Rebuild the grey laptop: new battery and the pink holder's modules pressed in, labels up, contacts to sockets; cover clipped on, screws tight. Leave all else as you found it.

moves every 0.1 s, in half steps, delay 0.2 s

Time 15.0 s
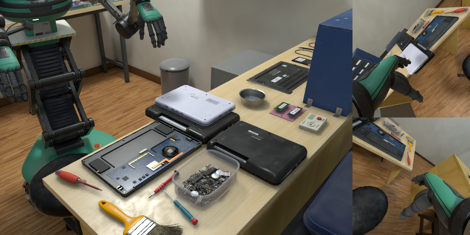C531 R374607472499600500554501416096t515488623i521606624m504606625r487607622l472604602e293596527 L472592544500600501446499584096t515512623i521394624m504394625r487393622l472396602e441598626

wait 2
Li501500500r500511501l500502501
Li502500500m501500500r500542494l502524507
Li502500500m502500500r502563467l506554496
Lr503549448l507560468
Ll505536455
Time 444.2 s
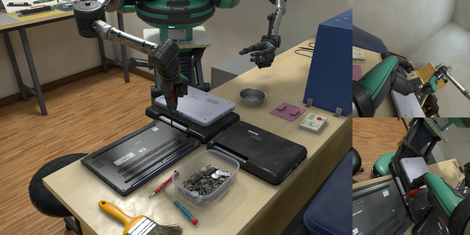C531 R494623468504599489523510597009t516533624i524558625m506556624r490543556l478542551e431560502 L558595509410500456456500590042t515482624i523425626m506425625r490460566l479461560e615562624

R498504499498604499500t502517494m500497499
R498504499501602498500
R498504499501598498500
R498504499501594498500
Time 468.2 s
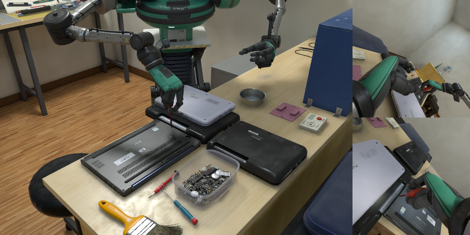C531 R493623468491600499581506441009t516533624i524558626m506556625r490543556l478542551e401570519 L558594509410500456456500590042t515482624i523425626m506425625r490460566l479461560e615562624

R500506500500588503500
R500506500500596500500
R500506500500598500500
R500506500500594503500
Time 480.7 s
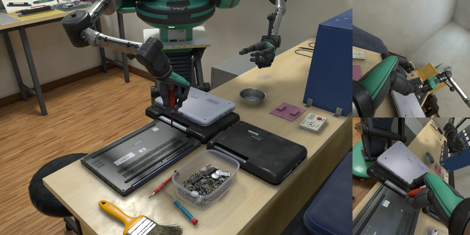C531 R494623468495599489576511564009t516533624i524558625m506556625r490543556l478542551e418569509 L558594509410500456456500590042t515482624i523425626m506425625r490460566l479461560e615562624

R498504499498590499500
R497506500501586498500
R497506500501576498500
R497504500500562500500
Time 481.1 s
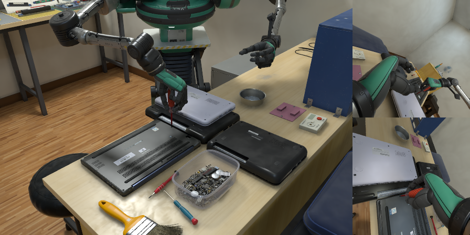C531 R494623468489599495599511501010t516533624i524558625m506556625r490543556l478542551e407570515 L558594509410500456456500590042t515482624i523425626m506425625r490460566l479461560e615562624

R499504502500542500500
R499504502500520500500
hold
hold
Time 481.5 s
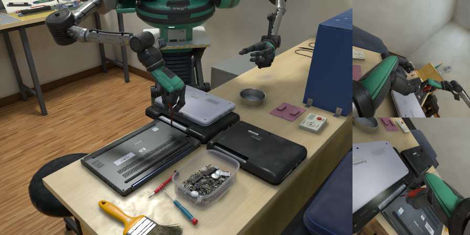C531 R494623468489599500590510457010t516533624i524558625m506556625r490543556l478542551e403570517 L558595509410500456456500590042t515482624i523425626m506425625r490460566l479461560e615562624

R500504500500502500500
R500506500500516500500
R498506499500532500500
R497504500502546501500
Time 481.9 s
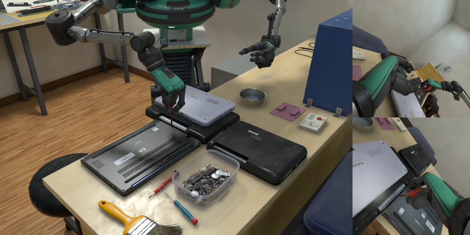C531 R494623468489599500588510454010t516533624i524558625m506556625r490543556l478542551e403570518 L558594509410500456456500590042t515482624i523425626m506425625r490460566l479461560e615562624

R497504500502560501500
R498506499500574500500
R498504499499584502500
R497504500500592503500
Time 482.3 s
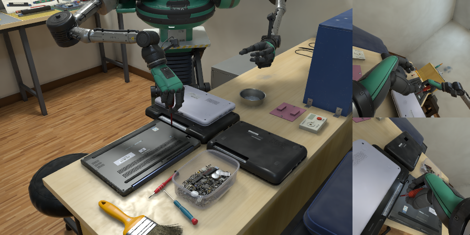C531 R493623468490599505565510425010t516533624i524558625m506556625r490543556l478542551e404572518 L558595509410500456456500590042t515482624i523425626m506425625r490460566l479461560e615562624

R498506499500596500500
R498506499500596500500
R497504500499590502500
R499504502500576503500
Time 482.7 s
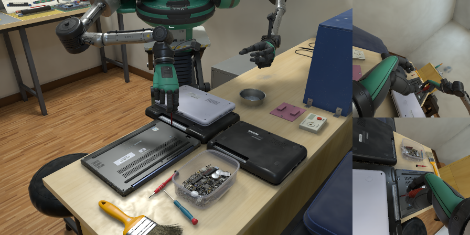C531 R493623468495599510505510401009t515533624i524558625m506556625r490543556l478542551e411577515 L558594509410500456456500590042t515482624i523425626m506425625r490460566l479461560e615562624

R500504500500558503500
R500504500500534503500
hold
R499504502500502500500
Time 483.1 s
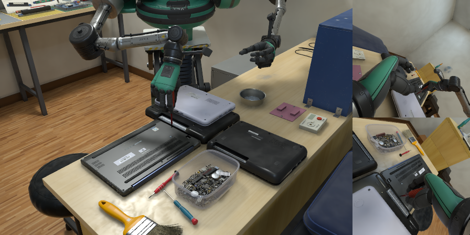C531 R493623468500599511457510410010t515533624i524558625m506556625r490543556l478542551e423581513 L558594509410500456456500590042t515482624i523425626m506425625r490460566l479461560e615562624

hold
hold
R500496500
R500490500500492500500
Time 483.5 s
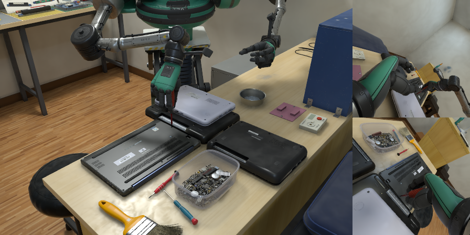C531 R493623468500599511455510411010t516533624i524558625m506556625r490543556l478542551e424582512 L558594509410500456456500590042t515482624i523425626m506425625r490460566l479461560e615562624

R503490500500452500500e465480502
R503494500500410500500e434470511
R502498501500388500500
R500498503500382500500
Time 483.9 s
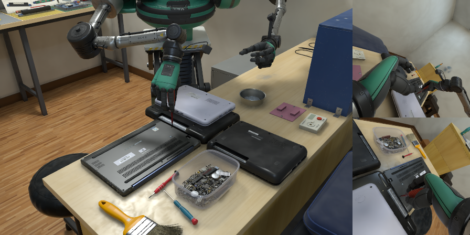C531 R494621468497599511476510403010t516533624i524558625m506556625r490543556l478542551e421580512 L558595508410500456456500590042t515482624i523425626m506425625r490460566l479461560e615562624

R502498501500382500500
R502498501500382497500t501516494i498490496e453470516
R502498501500384497500
R500498500500386497500
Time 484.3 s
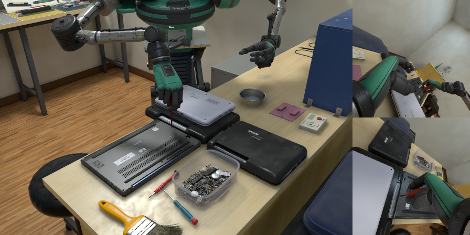C531 R494622468489599506556511418010t516533624i524558625m506556625r490543556l478542551e407575517 L558594509410500456456500590042t515482624i523425626m506425625r490460566l479461560e615562624

R500496500501388498500
R502496501501388498500
R502498501501386498500
R502498501503384497500
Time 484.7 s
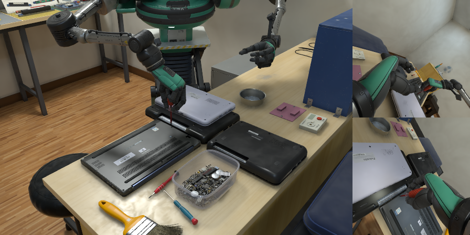C531 R494621468488599497598512486010t515533624i524558625m506556625r490543556l478542551e404571517 L558594509410500456456500590042t515482624i523425626m506425625r490460566l479461560e615562624

R502498501501382498500
R499498502501382498500e580486462
R499500502500382500500
R499498502500382500500
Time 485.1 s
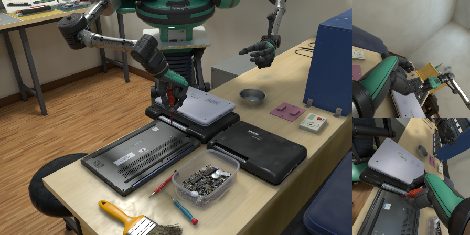C531 R494622468495599489576510564010t515533624i524558625m506556625r490543556l478542551e416571510 L558594508410500456456500590042t515482624i523425626m506425625r490460566l479461560e615562624

R499500502500382503500
R497500500500384503500e571456475
R497500500500420503500e545454482
R498498499500466503500
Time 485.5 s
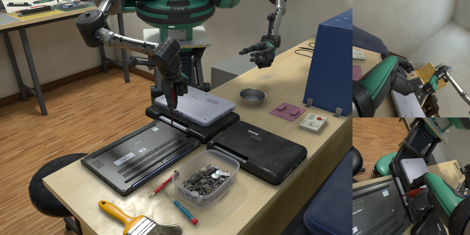C531 R494622469505599490502510599010t515533624i524558625m506556625r490543556l478542551e433568504 L558595508410500456456500590042t515482624i523425626m506425625r490460566l479461560e615562624

R499498502t503516495
hold
hold
R500502500
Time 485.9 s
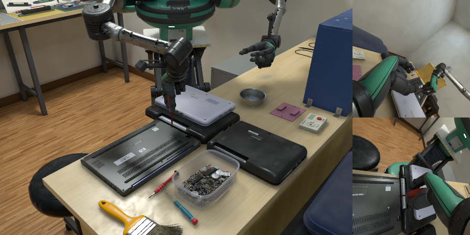C531 R494622469507599492477510597010t515533624i524558625m506556625r490543556l478542551e438562502 L558595509410500456456500590042t515482624i523425626m506425625r490460566l479461560e615562624

R500506500
R499506502
hold
hold
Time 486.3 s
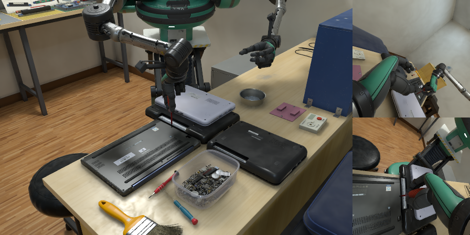C531 R494623469507599492477510597010t515533624i524558625m506556625r490543556l478542551e438562502 L558595508410500456456500590042t515482624i523425626m506425625r490460566l479461560e615562624

R500500500
R501502498500512500500
R501504498500528500500
R500504497500544500500
R500504497500556500500
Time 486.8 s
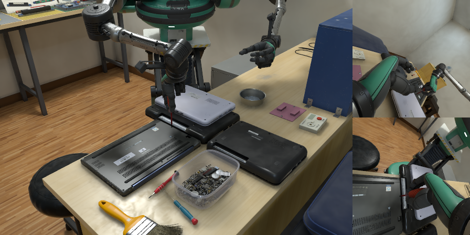C531 R494623469506599491480510598010t515533624i524558625m506556625r490543556l478542551e438563502 L558595509410500456456500590042t515482624i523425626m506425625r490460566l479461560e615562624

R501504498500574500500
R500504497498590499500
R498504499498598499500
R498504499501600498500
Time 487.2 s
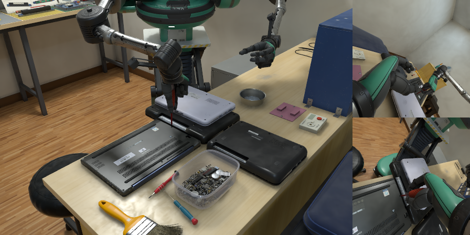C531 R494623468502599490520510597009t515533624i524558625m506556625r490543556l478542551e432565504 L558595509410500456456500590042t515482624i523425626m506425625r490460566l479461560e615562624

R498504499501602498500
R498504499500602500500
R498506499500600500500
R498506499498594499500
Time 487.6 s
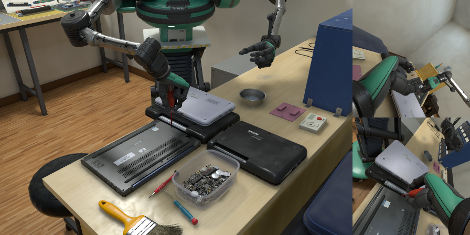C531 R494623468494599491579510560009t515533624i524558625m506556625r490543556l478542551e417569509 L558595509410500456456500590042t515482624i523425626m506425625r490460566l479461560e615562624

R497504500498588499500
R499504502500582500500
R499506502500572500500
R499506502500558500500
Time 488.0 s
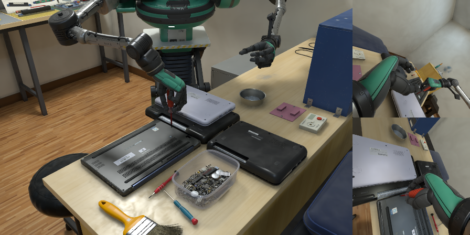C531 R493623468489599496599510496010t515533624i524558625m506556625r490543556l478542551e406569515 L558594509410500456456500590042t515482624i523425626m506425625r490460566l479461560e615562624

R499506502500536500500
hold
hold
hold
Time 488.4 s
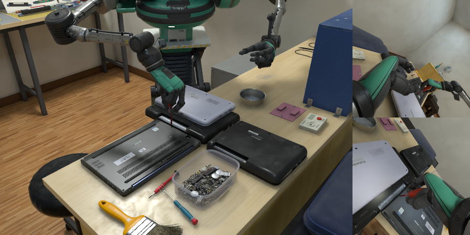C531 R493623468489599500589510456009t515533624i524558625m506556625r490543556l478542551e403569517 L558594509410500456456500590042t515482624i523425626m506425625r490460566l479461560e615562624

R499504502500506500500
R497506500500520500500
R498506499502536501500
R498506499502552501500
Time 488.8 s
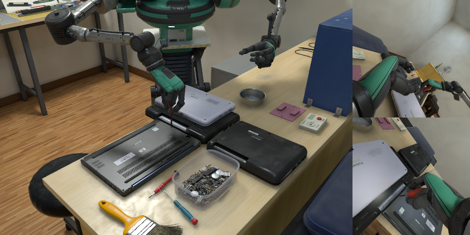C531 R493623468489599500587510452010t515533624i524558625m506556625r490543556l478542551e403569518 L558595509410500456456500590042t515482624i523425626m506425625r490460566l479461560e615562624

R498506499500564500500
R497506500500576500500
R497506500502586501500
R499504502502594501500
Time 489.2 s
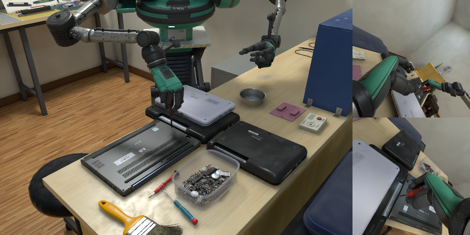C531 R493623467490599505562510422009t515533624i524558625m506556625r490543556l478542551e404571518 L558594509410500456456500590042t515482624i523425626m506425625r490460566l479461560e615562624

R500504500500598503500
R500506500500596503500
R499506502499586502500
R499504502499570502500
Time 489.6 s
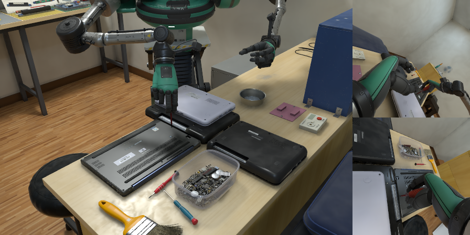C531 R493623468495599511500511401009t515533624i524558625m506556625r490543556l478542551e412576515 L558594509410500456456500590042t515482624i523425626m506425625r490460566l479461560e615562624

R499504502502550501500
R500504500502526501500
hold
hold
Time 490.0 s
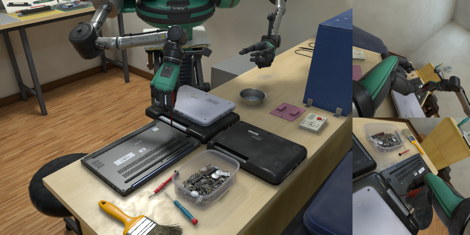C531 R493623468500599512457511411010t515533624i524558625m506556625r490543556l478542551e422581512 L558594509410500456456500590042t515482624i523425626m506425625r490460566l479461560e615562624

R500496500
R500490500500492500500
R503490500500454500500
R502494501500410500500e436472510
R502498501500386500500
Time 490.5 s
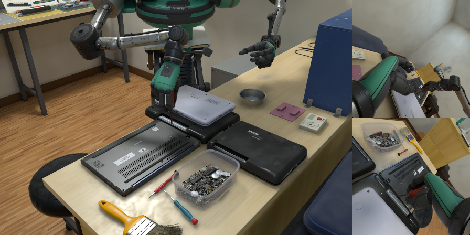C531 R493622468500599512457511410010t515533624i524558625m506556625r490543556l478542551e423581512 L558595508410500456456500590042t515482624i523425626m506425625r490460566l479461560e615562624

R502498501500382500500
R503498503500382500500
R503498503501382498500e455470518
R502498501500384497500
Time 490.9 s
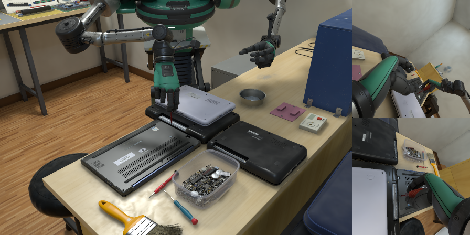C531 R493621468491599509528511405010t515533624i524558625m506556625r490543556l478542551e410575515 L558594509410500456456500590042t515482624i523425626m506425625r490460566l479461560e615562624

R502496501500386497500i499491497m500496499
R500498503501388498500
R502496501501388498500
R502498501501386498500
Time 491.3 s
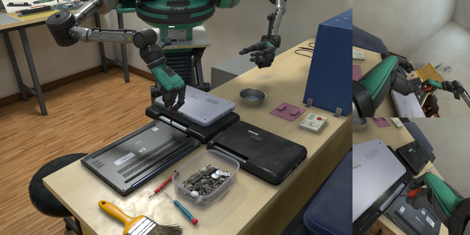C531 R493622468486599500590512457010t516533624i524558625m506556625r490543556l478542551e404571517 L558594509410500456456500590042t515482624i523425626m506425625r490460566l479461560e615562624

R502498501501384498500
R499498502501382498500
R499498502501382498500e577488462
R499500502503382500500
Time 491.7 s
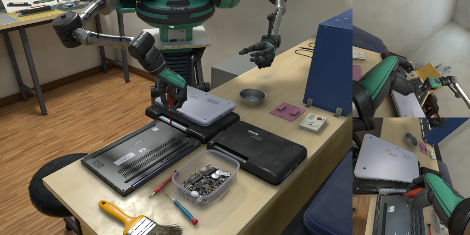C531 R493621468491599491592512536009t516533624i525558625m506556625r490543556l478542551e412571512 L558594508410500456456500590042t515482624i523425626m506425625r490460566l479461560e615562624

R499500502502382501500
R499500502502382501500e580476474
R499500502500386503500e570460477
R497498500500420503500
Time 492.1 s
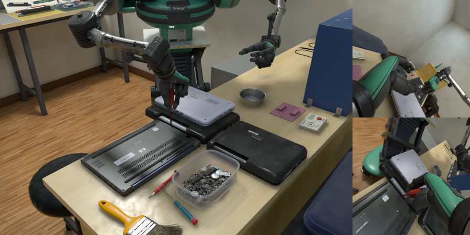C531 R493622468502599488533511594009t516533624i525558625m506556625r490543556l478542551e428568505 L558595508410500456456500590042t515482624i523425626m506425625r490460566l479461560e615562624

hold
R499500502502492501500
hold
hold
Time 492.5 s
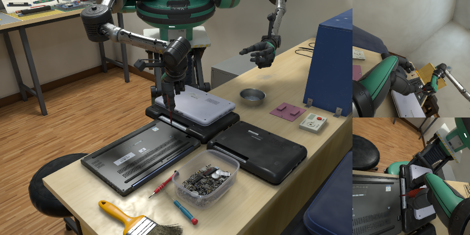C531 R493622469507599491478510597009t516533624i525558625m506556625r490543556l478542551e437563502 L558595509410500456456500590042t515482624i523425626m506425625r490460566l479461560e615562624

R501500498
R504502498
R504504498
R503506500
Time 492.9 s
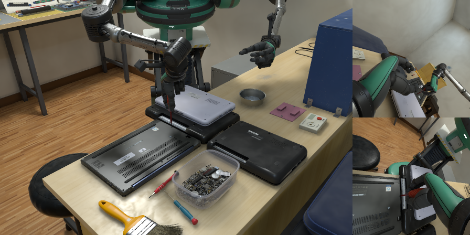C531 R494622469507599492477510597009t516533624i525558625m506556625r490543556l478542551e438563502 L558595508410500456456500590042t515482624i523425626m506425625r490460566l479461560e615562624

hold
hold
R500500500500502500500
R500502500500516500500
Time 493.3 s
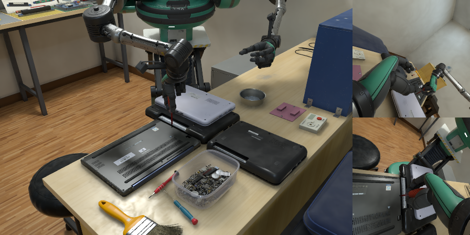C531 R494623468507599491477510597009t516533624i525558625m506556625r490543556l478542551e439564502 L558595509410500456456500590042t515482624i523425626m506425625r490460566l479461560e615562624

R500502500500530500500
R500502500500546500500
R500504497498560499500
R500504497498576499500
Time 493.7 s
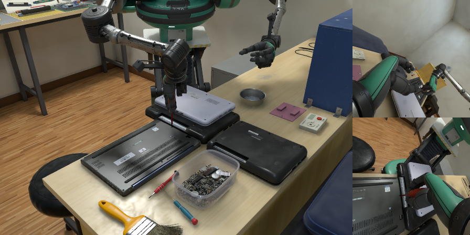C531 R494623468505599490492510599009t516533624i525558625m506556625r490543556l478542551e437564503 L558595509410500456456500590042t515482624i523425626m506425625r490460566l479461560e615562624

R500504497500590500500
R498502499500598500500
R497504497500602500500
R497504497498602499500
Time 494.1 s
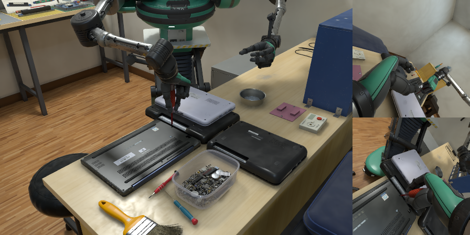C531 R494623468499599488547511587009t516533624i525558625m506556625r490543556l478542551e428568505 L558595509410500456456500590042t515482624i523425626m506425625r490460566l479461560e615562624

R497504497498602499500
R496504499498598499500
R496504499500594497500
R497504500501588498500
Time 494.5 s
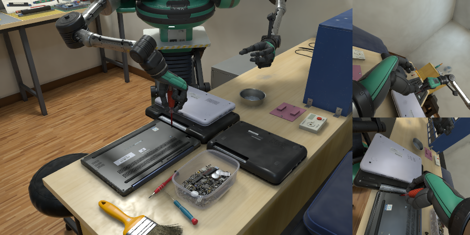C531 R494623467491599491594512533009t516533624i525558625m506556625r490543556l478542551e414571511 L558594509410500456456500590042t515482624i523425626m506425625r490460566l479461560e615562624

R497504500500582500500
R497504500500568500500
R499504502500554500500
R499504502500532500500
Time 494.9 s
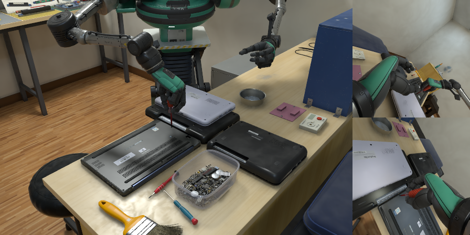C531 R493623467488599498596511473009t516533624i525558625m506556625r490543556l478542551e405571517 L558595509410500456456500590042t515482624i523425626m506425625r490460566l479461560e615562624

hold
Ri497490496m500496497
hold
R499504502499502502500
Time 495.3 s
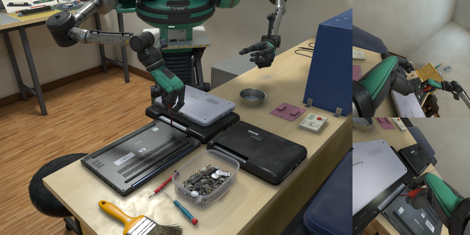C531 R493623467488599500589510455009t516533624i525558625m506556625r490543556l478542551e403572518 L558594509410500456456500590042t515482624i523425626m506425625r490460566l479461560e615562624

R499504502499514502500
R497506500500530500500
R497506500502546501500
R496504502502560501500
R497506503500574500500
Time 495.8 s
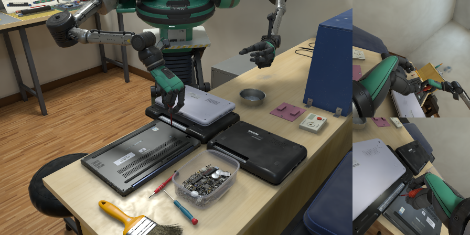C531 R493623467488599501583510446009t516533624i524558625m506556624r490543556l478542551e403572518 L558594509410500456456500590042t515482624i523425626m506425625r490460566l479461560e615562624

R499506502500584500500
R499506502502592501500
R499504502500598503500
R499504502499596502500
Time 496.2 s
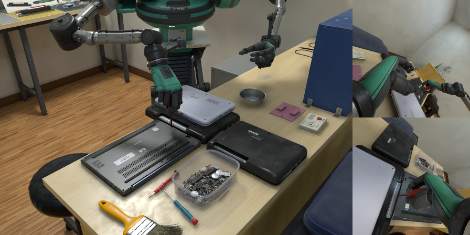C531 R493623468491599507546510412009t516533624i524558625m506556624r490543556l478542551e406575518 L558594509410500456456500590042t515482624i523425626m506425625r490460566l479461560e615562624

R499506502499590502500
R499506502502576501500
R499504502502558501500
R499504502500532503500
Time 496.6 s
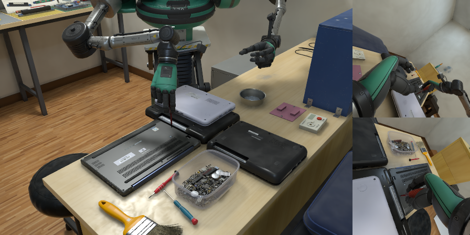C531 R493623468497599511481510402009t516533624i524558625m506556624r490543556l478542551e418581515 L558594509410500456456500590042t515482624i523425626m506425625r490460566l479461560e615562624

hold
hold
R500504500500500500500
hold
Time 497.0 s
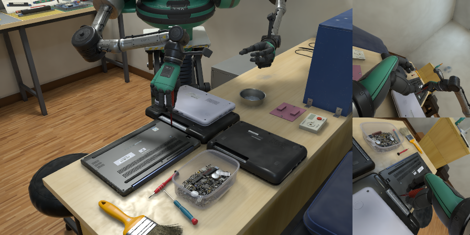C531 R493623468500599511455510411009t516533624i524558625m506556624r490543556l478542551e424584513 L558595509410500456456500590042t515482624i523425626m506425625r490460566l479461560e615562624

hold
R499496502
R499490502502492501500
R501490498502454501500
R503496500500410500500e434472511
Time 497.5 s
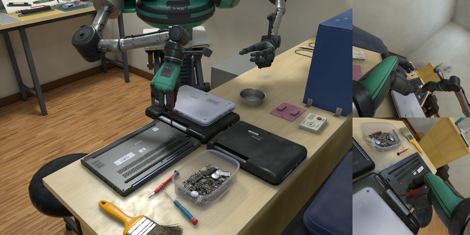C531 R493622468500599511456510411009t516533624i524558625m506556624r490543556l478542551e424584513 L558595508410500456456500590042t515482624i523425626m506425625r490460566l479461560e615562624

R500498500500388500500
R500498500500382500500
R502498501500382500500
R503498503500382500500
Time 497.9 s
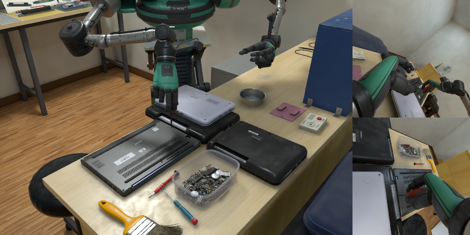C531 R493622468492599510517511402009t516533624i524558625m506556624r490543556l478542551e414579515 L558594509410500456456500590042t515482624i523425626m506425625r490460566l479461560e615562624

R503498500501384498500e471472505
R503498500501386498500
R502498501500388497500
R502496501500388497500
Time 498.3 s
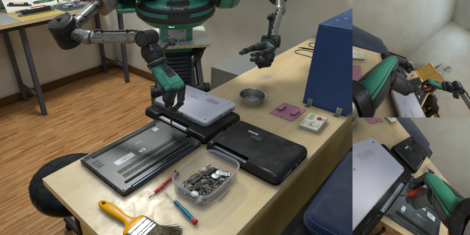C531 R493622468486599501585512448009t516533624i524558625m506556624r490543556l478542551e404574518 L558595509410500456456500590042t515482624i523425626m506425625r490460566l479461560e615562624

R502498501498386499500
R502498501500384500500
R500498503500382500500
R500498503500382500500t503516495m500496499
